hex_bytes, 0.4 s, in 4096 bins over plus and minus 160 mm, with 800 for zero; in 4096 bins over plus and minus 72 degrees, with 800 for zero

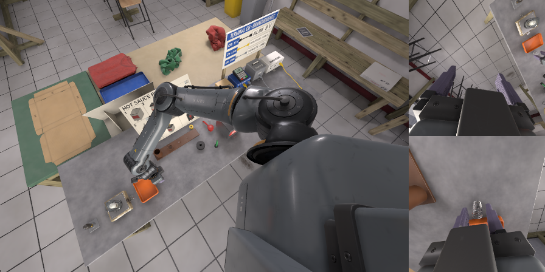R -252 851 130, 0 100 0, 57 0 -82, 41. L -326 434 -362, 0 100 0, 19 0 98, 94. Base. Head -79 66. Camera 1718, 0 91 41, 100 0 0

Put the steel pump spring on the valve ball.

800803804800800800F9F800800800800800800000800800800800800
